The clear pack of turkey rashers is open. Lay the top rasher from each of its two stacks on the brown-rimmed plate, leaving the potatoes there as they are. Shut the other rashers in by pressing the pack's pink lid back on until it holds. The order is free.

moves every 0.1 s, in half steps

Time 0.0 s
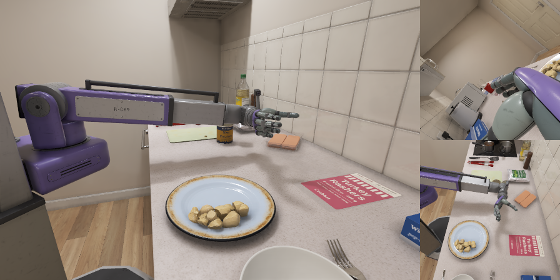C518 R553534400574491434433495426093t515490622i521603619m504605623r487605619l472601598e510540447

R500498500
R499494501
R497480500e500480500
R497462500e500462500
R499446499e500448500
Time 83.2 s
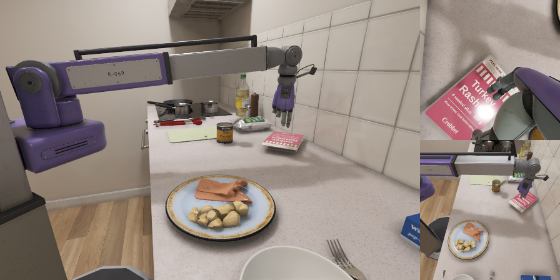C518 R576546462522576561472565429061t515510622i524588623m506586623r491532578l482532570e544491448

R479452443487514503500
R483464456490510504500
R488474468493506504500
R494486484
R498492494
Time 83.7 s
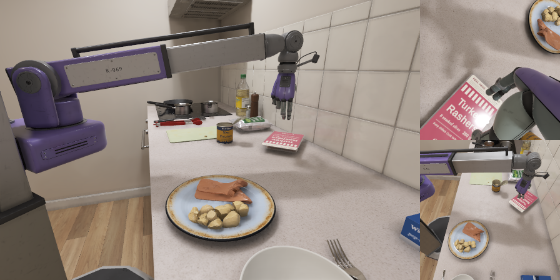C518 R573538452524581553465558427060t515510622i523585623m506586623r491532578l482532570e542484443

hold
hold
hold
hold
hold
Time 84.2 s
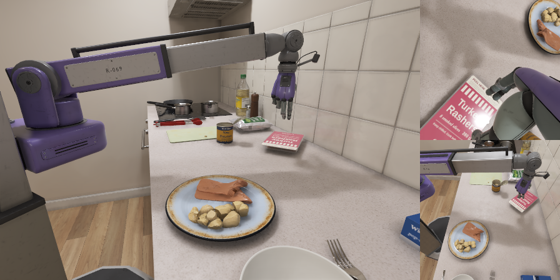C518 R573537452524581553465558427060t515510622i523585623m506586623r491532578l482532570e542484443

hold
hold
hold
hold
hold
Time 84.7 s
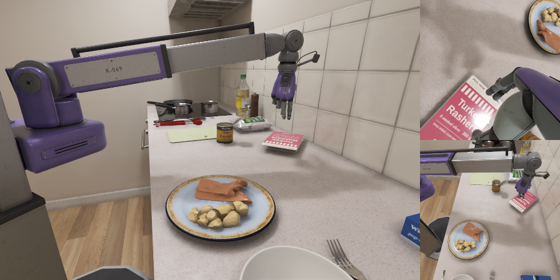C518 R573537452524581553465558427060t515510622i523585623m506586623r491532578l482532570e542484443

done
